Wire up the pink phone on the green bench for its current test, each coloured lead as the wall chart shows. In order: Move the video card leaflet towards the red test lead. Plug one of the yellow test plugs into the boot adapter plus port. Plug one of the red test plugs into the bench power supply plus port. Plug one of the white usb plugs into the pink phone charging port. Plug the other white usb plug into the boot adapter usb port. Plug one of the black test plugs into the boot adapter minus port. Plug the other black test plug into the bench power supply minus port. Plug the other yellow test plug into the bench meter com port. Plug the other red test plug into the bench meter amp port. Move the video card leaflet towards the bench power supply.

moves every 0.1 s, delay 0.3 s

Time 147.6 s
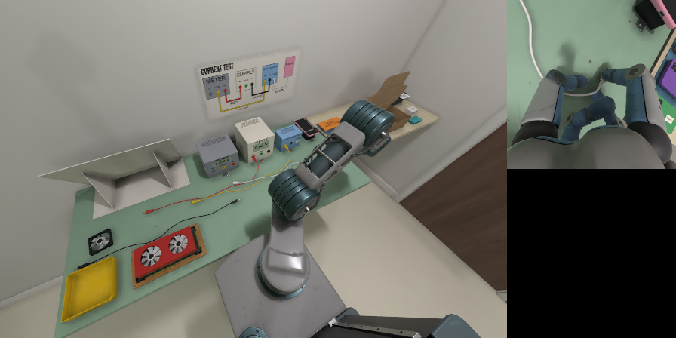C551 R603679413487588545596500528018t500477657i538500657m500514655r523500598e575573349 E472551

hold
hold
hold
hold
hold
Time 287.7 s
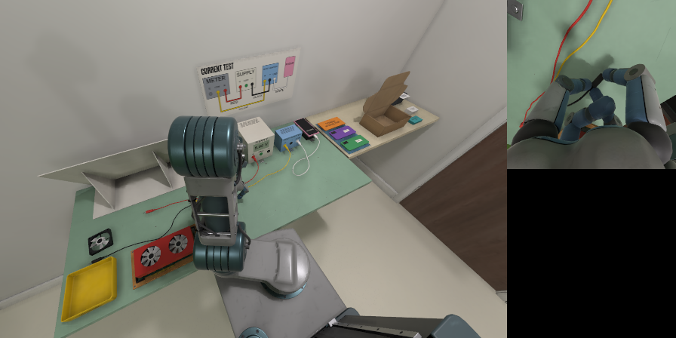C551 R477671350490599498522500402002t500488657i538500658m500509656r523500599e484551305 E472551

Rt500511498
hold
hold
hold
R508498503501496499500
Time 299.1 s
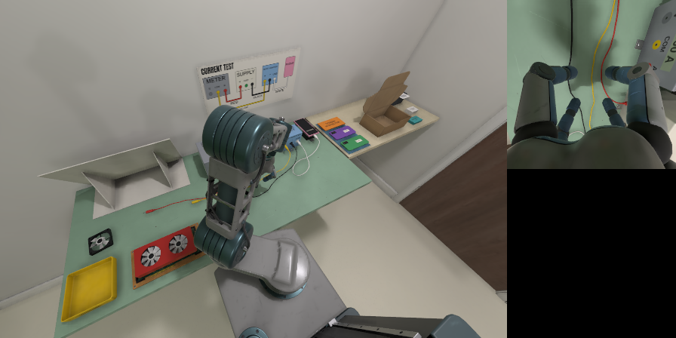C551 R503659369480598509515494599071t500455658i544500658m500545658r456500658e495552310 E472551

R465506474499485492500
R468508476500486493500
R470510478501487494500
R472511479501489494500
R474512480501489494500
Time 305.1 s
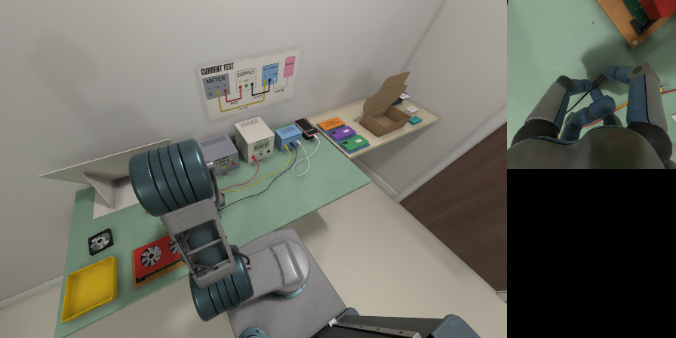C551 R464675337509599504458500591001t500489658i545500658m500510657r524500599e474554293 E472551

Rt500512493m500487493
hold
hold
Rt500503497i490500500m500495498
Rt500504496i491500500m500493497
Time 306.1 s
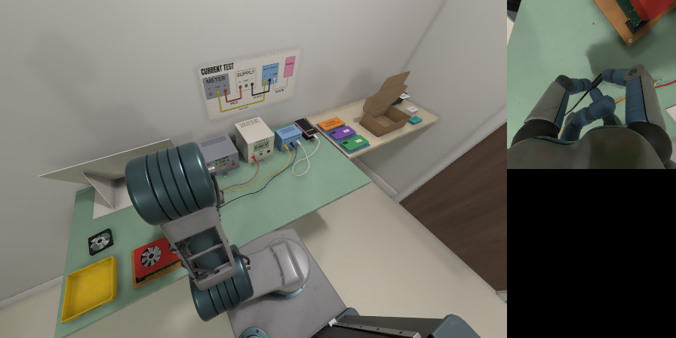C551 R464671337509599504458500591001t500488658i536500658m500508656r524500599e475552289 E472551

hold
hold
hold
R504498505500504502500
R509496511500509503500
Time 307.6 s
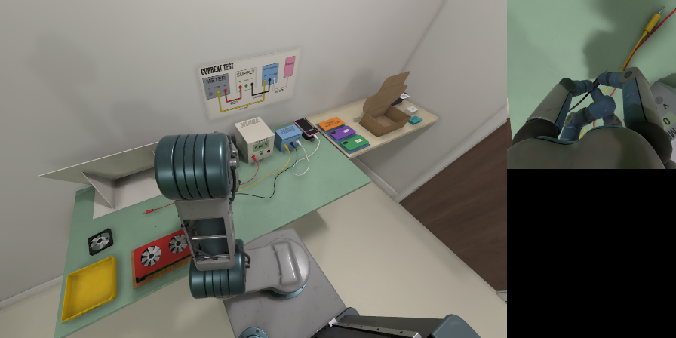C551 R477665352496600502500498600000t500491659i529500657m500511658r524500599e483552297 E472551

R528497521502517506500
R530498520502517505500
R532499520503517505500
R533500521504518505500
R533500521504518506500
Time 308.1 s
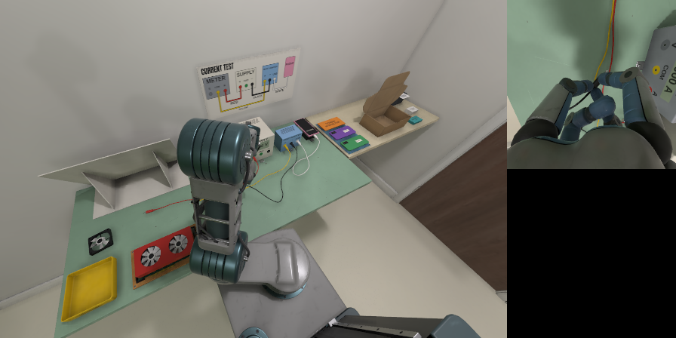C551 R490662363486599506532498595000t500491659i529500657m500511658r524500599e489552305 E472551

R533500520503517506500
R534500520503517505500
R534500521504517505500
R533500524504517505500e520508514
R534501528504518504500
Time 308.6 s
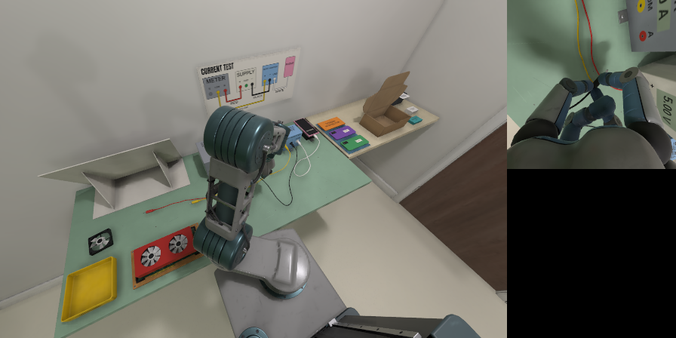C551 R507662375480596517561498579000t500492659i529500657m500511658r524500599e498553313 E472551

R533502531504518504500
R532502535505517503500
R525507535505513502500
R514511531504509502500
R503514524502505501500
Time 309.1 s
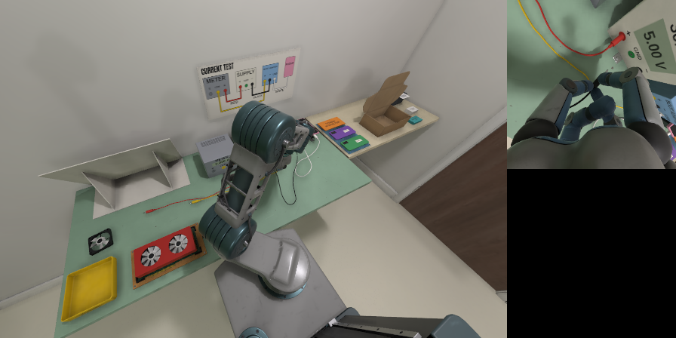C551 R525662389480593530584500555000t500492659i529500657m500511658r524500599e509557323 E472551

R496515517
R495510509
hold
hold
hold
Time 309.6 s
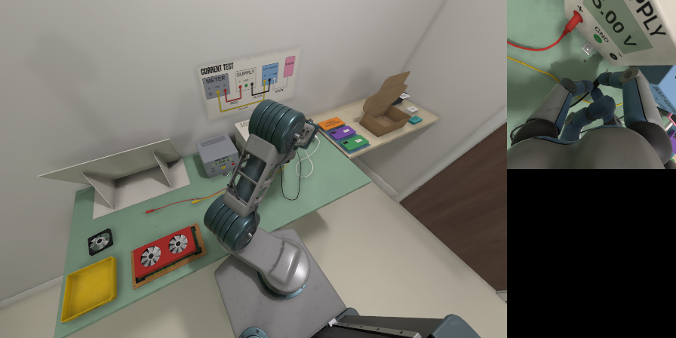C551 R532668404482591537591501542000t500492659i529500657m500511658r524500599e515563333 E472551

R495500504502500500500
R491500508504499501500
R491501509504499502500
R494502508503499502500
R498503506
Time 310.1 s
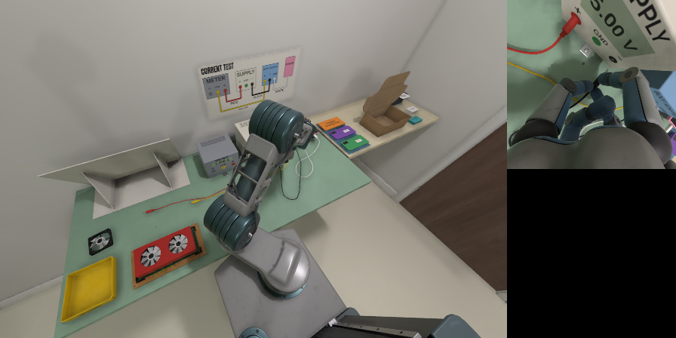C551 R531669405483591538591500542000t500492659i529500657m500511658r524500599e515563334 E472551

R500504503
R502505502
R502505503
R500504504
R499502504
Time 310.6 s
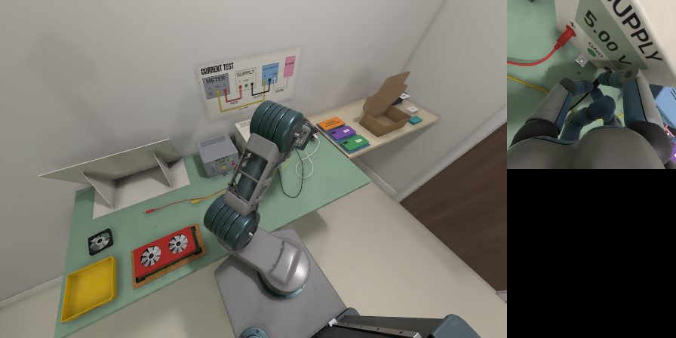C551 R528670409480589542590500543000t500492659i529500657m500511658r524500599e516565336 E472551

R498500503
R498500503t500498499i502500501m500493496
R498500503t500497497i503500501m500491494
Rt500496498i504500502m500490494
Rt500501496i504500502m500488493
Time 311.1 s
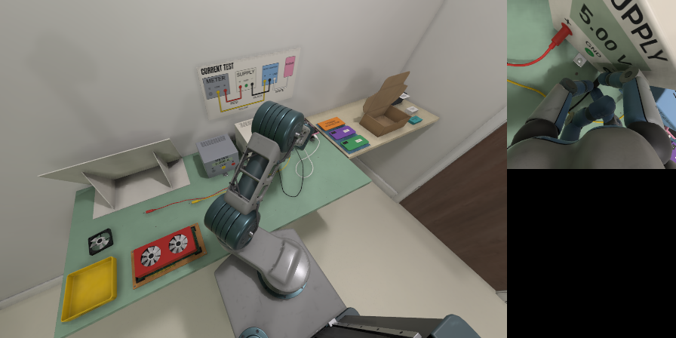C551 R528672411480589542590500543000t500492659i529500657m500511658r524500599e517566338 E472551

Rt500506497i502500501m500487492
Rt500511497i501500500m500488492
R499500501
R498499503
R497498505t500507499i497500498m500498499
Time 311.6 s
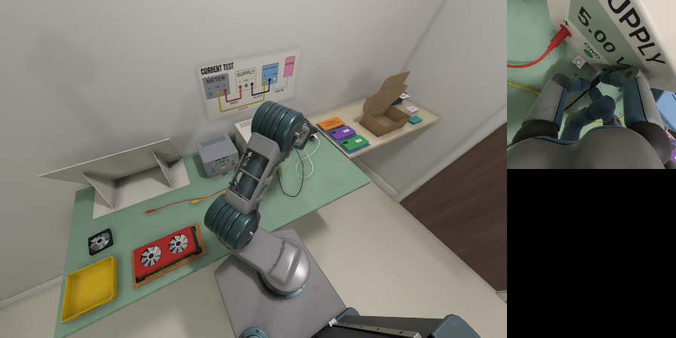C551 R528672411480588542590500543001t500485657i532500659m500506655r524500599e517566338 E472551

R497498505503500501500t500509498i496500497m500496498
R498499504507500503500t500511497m500494497
R498500503510499504500t500512495i502500499m500490495
R499501502512499505500t500511494i504500501m500487493e512509493
R499501502511500505500t500510493i503500502m500486492
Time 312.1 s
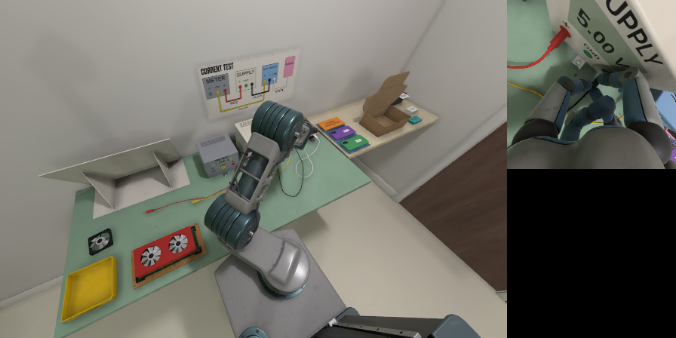C551 R527671412479588544590500543001t500489659i528500656m500509656r524500599e517566338 E472551

R499500502509500505500
R497500504505500503500
R496500507
R494500509
R494500510t500499500m500493496
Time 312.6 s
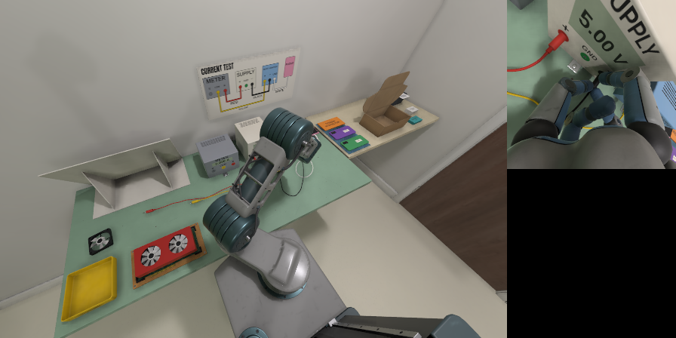C551 R527671412473577558590500543000t500491658i531500657m500510657r524500599e522569335 E472551

Rt500498500m500489494
R496500506m500487493
Rt500501500m500487493
Rt500503500m500487493
Rt500506500m500487493
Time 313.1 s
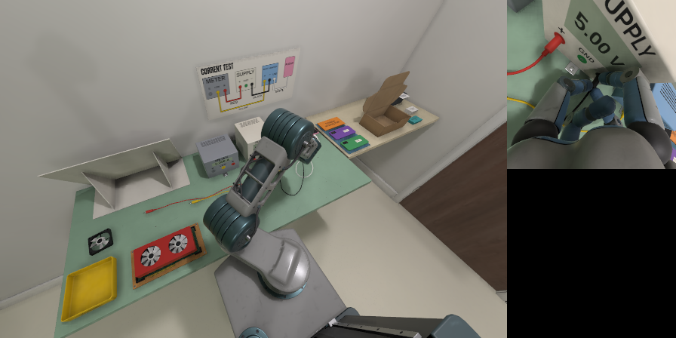C551 R527671414472576559590500543001t500489658i530500657m500509656r524500599e522570336 E472551

R496500503
R497500501
R499501499
R500501498
R500501498
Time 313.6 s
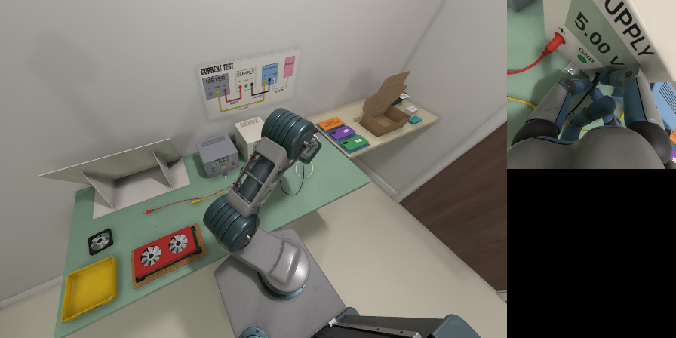C551 R527671414472576559590500543000t500489659i530500657m500509657r524500599e523570336 E472551

Rt500502495m500494496
Rt500499497m500492495
Rt500499496m500490493
Rt500491498i502500500m500507500
Rt500491498m500507500
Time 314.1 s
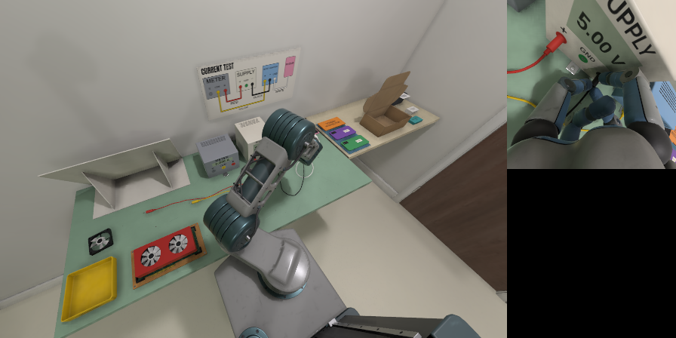C551 R527671413472575559590500543001t500488658i530500657m500508656r524500599e523570335 E472551

Rt500487500m500507500
Rt500495502m500507500
Rt500500502m500509501
Rm500507502
hold
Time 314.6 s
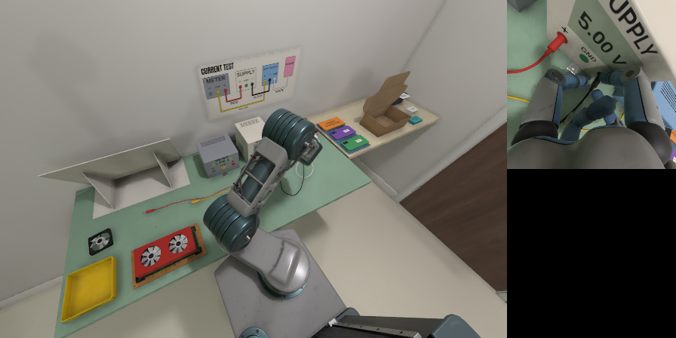C551 R527671412472576559590500543019t500476656i532500657m500514655r524500599e523570335 E472551

hold
Rm500501501
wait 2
R502491495t500486500i504500500m500514500r463500549
R505482490t500478500i513500500m500523500r438500557
R508474482i512500500m500520500
R509472476500499500500r456500518
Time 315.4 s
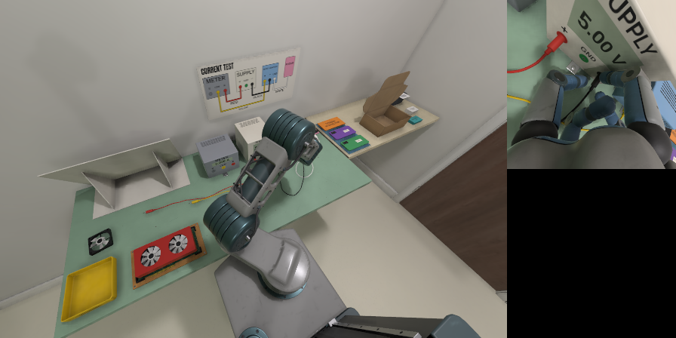C551 R527671413472576559590500543026t500477657i532500657m500522657r524500599e523570335 E472551

R499476470498494498500t500497500
R486484467495488497500r490500502
R475494470493485496500
R470501474492483495500
R466504477492482494500
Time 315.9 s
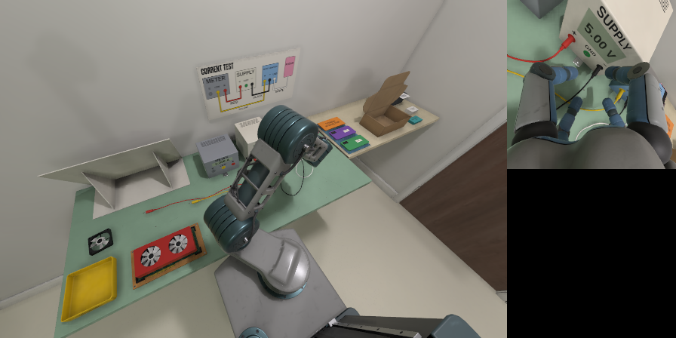C551 R529659402471576558589499546070t500456657i545500657m500545658r459500657e519561325 E472551

R465503479493483493500
R464502479494483492500
R464501480495483492500
R464500482495483492500
R463500483496483491500
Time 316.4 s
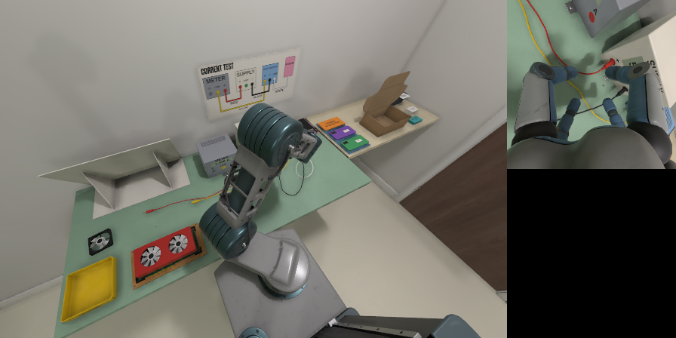C551 R513659387465586538571498570070t500455657i545500657m500545658r456500657e509556319 E472551

R463500484496484491500
R463500483496484491500e478499484
R463499483497483491500
R462499482497483491500
R462500484496484491500
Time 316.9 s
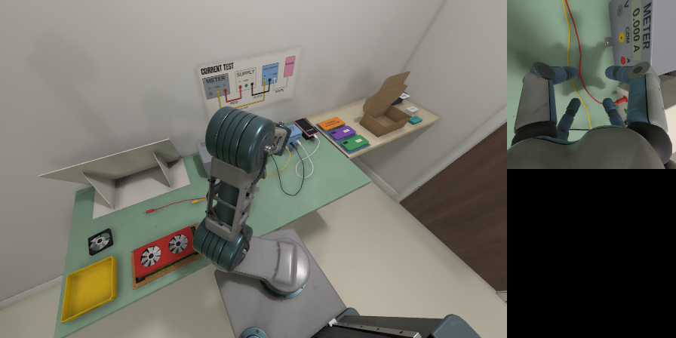C551 R494659377470593521546495589070t500455657i545500657m500545658r456500657e496553312 E472551

R463500484496484491500
R463500483497483491500
R462501483497483491500
R462505484498484491500
R462508484499484491500
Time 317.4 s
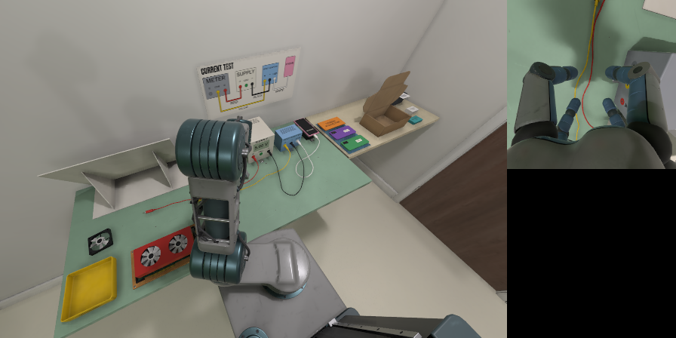C551 R474659368482598507516496599070t500455657i545500657m500545658r456500657e486553305 E472551

R464510486500485492500
R466512487500486492500
R469513489501487493500
R471513489502487493500
R475512491502489495500e481510496
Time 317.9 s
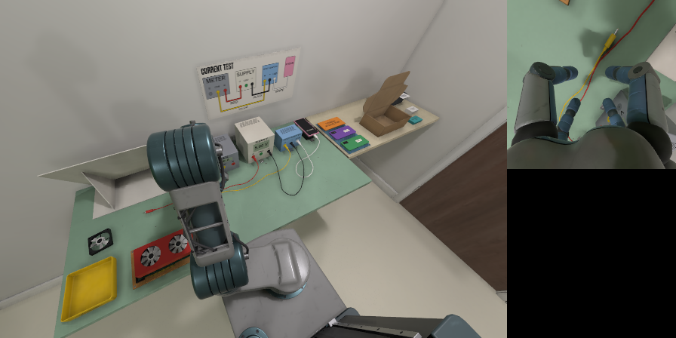C551 R455662359497600501485499599070t500455657i545500657m500545658r456500657e475555303 E472551

R480510493501492496500
R490505496501495498500
hold
R500500500500500500500
R500500500
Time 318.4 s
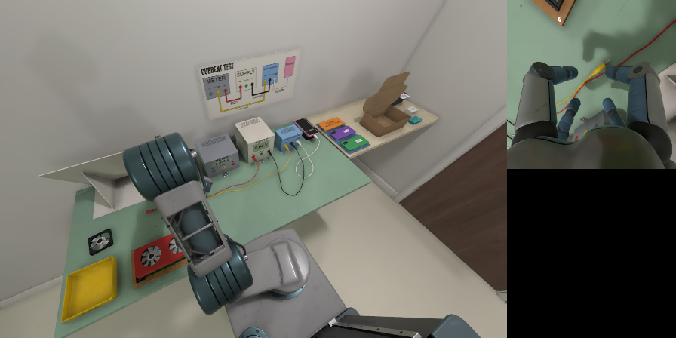C551 R441669354509600503464500593070t500455657i545500657m500545658r456500657e464560303 E472551

hold
Rt500511500m500490500r509500501
Rt500513502m500494502r506500502
Rt500513501m500494502r516500496
Rt500514499m500493501r516500495
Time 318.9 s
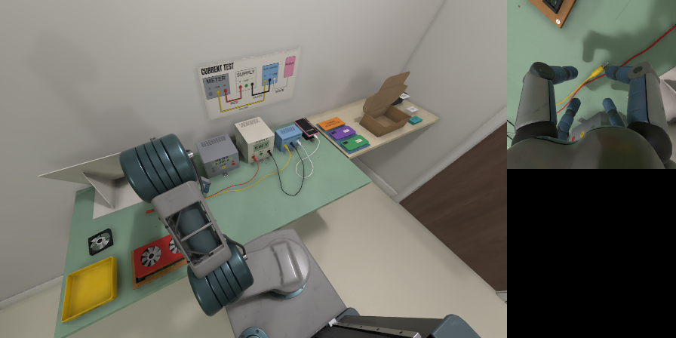C551 R440669354509599504463500593070t500455657i545500657m500545658r456500657e463560302 E472551

Rm500490500r515500495
Rt500506499m500489499r515500494
Rm500489498r514500493
Rr514500492
Rr513500492
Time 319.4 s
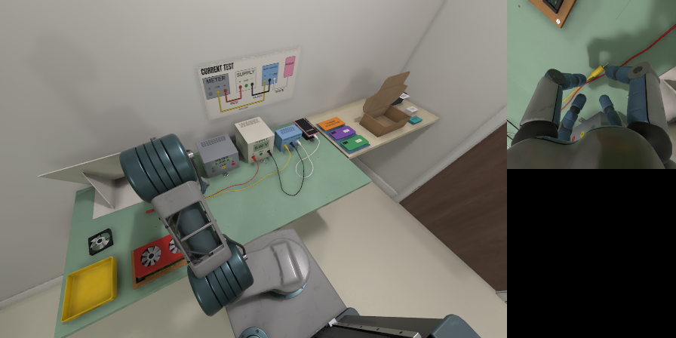C551 R440669354509600504463500593038t500476658i545500657m500533659r475500654e463560302 E472551

Rr513500491
Rr512500490
Rm500499500r512500490
Rr511500489
R500501500r510500489
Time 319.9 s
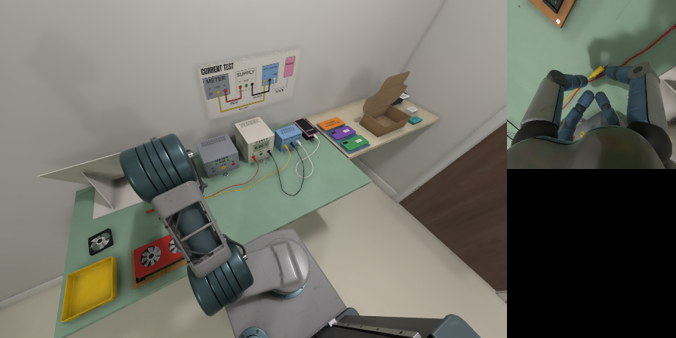C551 R440669354509600504463500593026t500478657i545500657m500523658r495500643e463560302 E472551

R501509499500502500500r510500488
R501517498500504500500r509500488
R501518498500504500500r508500488
R501515498r507500487
R501511499r507500487
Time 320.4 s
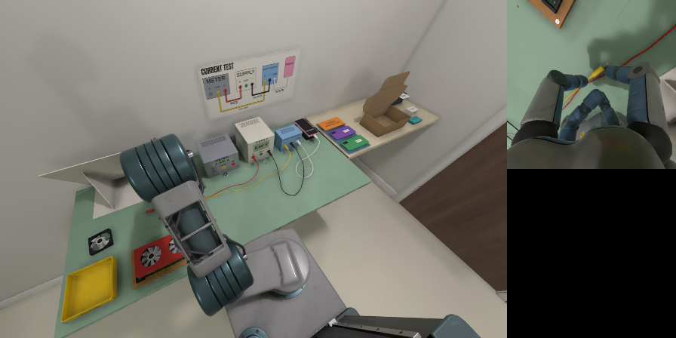C551 R440671354509600504464500593025t500478657i545500657m500522657r512500626e463561303 E472551

R500508500r505500488
R500505500r502500491
R500502500r501500493
Rr500500494
hold
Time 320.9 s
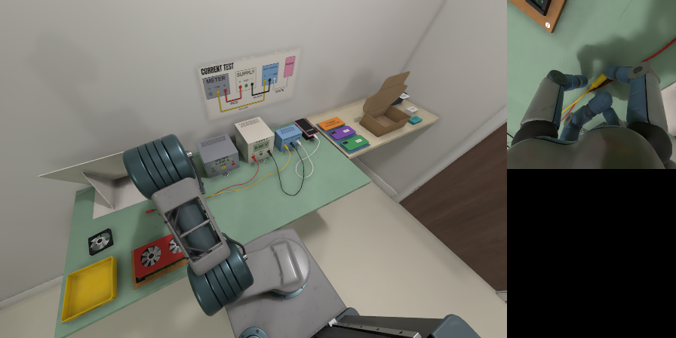C551 R440678353509599503467500594025t500478657i545500657m500522657r523500608e461564306 E472551

Rt500509501m500493500
Rt500510501
Rt500511500m500493500
Rt500506499m500491498
Rm500490497
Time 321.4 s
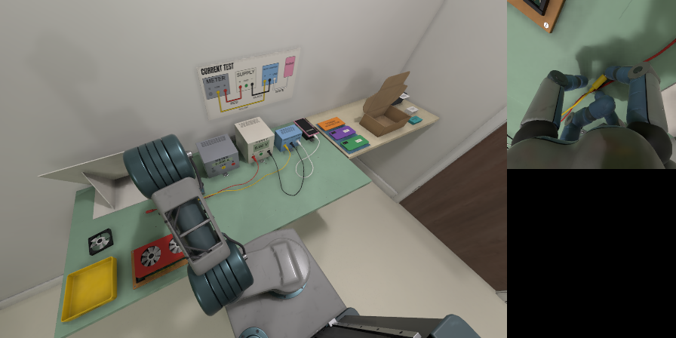C551 R440679353509600503467500594022t500480658i545500657m500521658r524500599e461564306 E472551

Rm500490497
Rt500502498m500490496
Rt500504498m500489495
Rt500507496m500487493
Rt500509496m500486492
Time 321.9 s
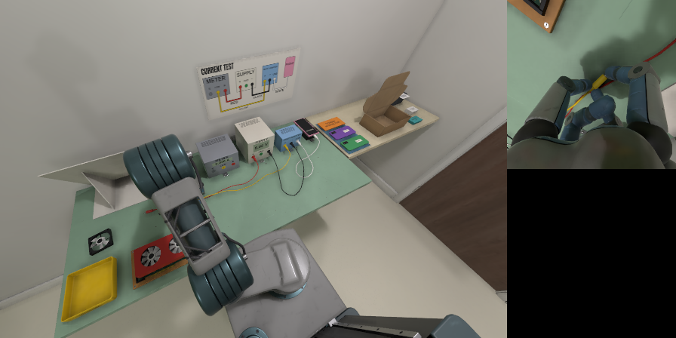C551 R440679353509600503467500594003t500489658i545500657m500511657r524500599e461564306 E472551

Rt500511495m500485491
Rt500513494
hold
R500499500
R500495500
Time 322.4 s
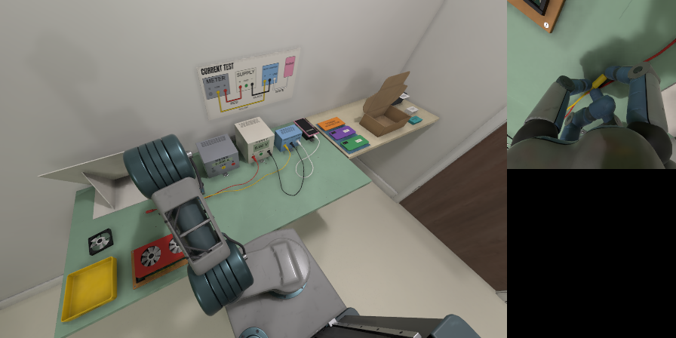C551 R440679353509600503467500594001t500489658i545500657m500509657r524500599e461564306 E472551

R500490500t500501499m500495497
R500488500t500502498m500492495
R500488500t500504498m500488493
R500488500t500507496m500486491
R500488501t500509496m500486491
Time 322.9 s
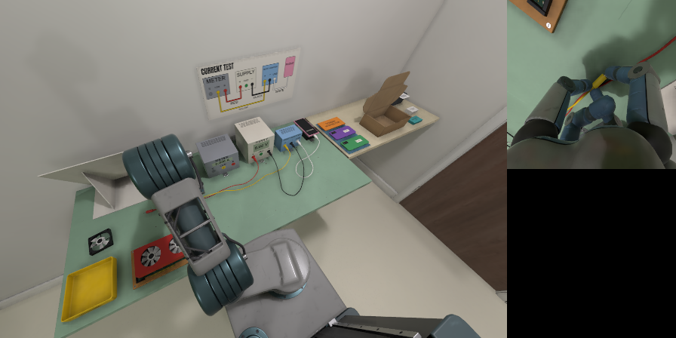C551 R440677353509600503467500594001t500489658i545500657m500510657r524500599e461563305 E472551

R501492500t500512494m500486491
R500497500
R500500500
hold
hold
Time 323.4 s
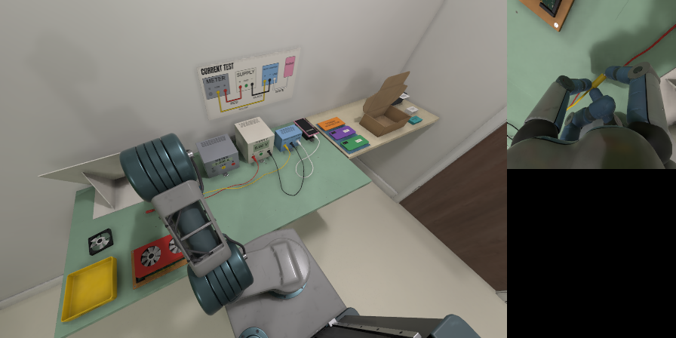C551 R440671353509600504467500594001t500488658i545500657m500508655r524500599e463560303 E472551

Rt500503499i491500501m500496499
Rt500505498m500494498
Rt500508497i491500500m500491496
Rt500510496i489500499m500488494
Rt500512494i489500499m500486492
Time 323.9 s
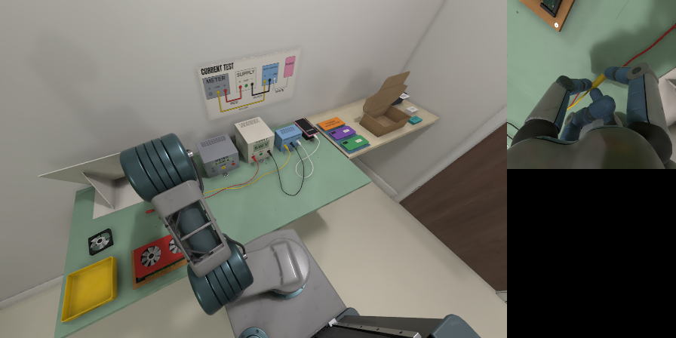C551 R440671353509599503467500594002t500488659i541500658m500509656r524500599e463560303 E472551

Rt500513493m500485491
Rt500514491i494500499
hold
hold
hold
